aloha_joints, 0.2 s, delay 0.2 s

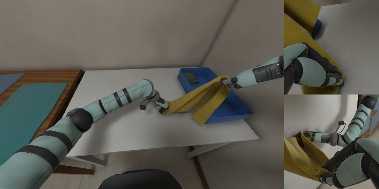R joints 79 130 -46 135 147 -60 -66, 391 -317 292, 67 -21 -71, -4 95 -32, 0, tips 12 29 105, 18 42 105, 6 42 106. L joints 74 11 -55 74 102 -77 -17, 456 -158 15, -1 -5 -100, 22 97 -5, 0, tips 14 -33 106, 18 -40 105, 3 -42 105. Torso joints 180. Base. Head -6 37. Camera 185 -11 494, 65 -8 -76, -10 -100 2
[1.299, 0.187, -0.962, 1.289, 1.783, -1.348, -0.289, 0.00, 0.014, -0.033, 0.106, 0.018, -0.040, 0.105, 0.003, -0.042, 0.105, 1.380, 2.264, -0.811, 2.350, 2.572, -1.039, -1.156, 0.00, 0.012, 0.029, 0.105, 0.018, 0.042, 0.105, 0.006, 0.042, 0.106, 0.180, 0.000, 0.000, 0.000, -0.099, 0.650]

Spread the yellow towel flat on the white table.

[1.296, 0.186, -0.963, 1.286, 1.782, -1.347, -0.291, 0.00, 0.015, -0.058, 0.095, 0.016, -0.028, 0.099, 0.004, -0.034, 0.101, 1.381, 2.264, -0.810, 2.349, 2.573, -1.040, -1.156, 0.00, 0.015, 0.052, 0.097, 0.016, 0.026, 0.098, 0.004, 0.033, 0.101, 0.180, 0.000, 0.000, 0.000, -0.098, 0.650]
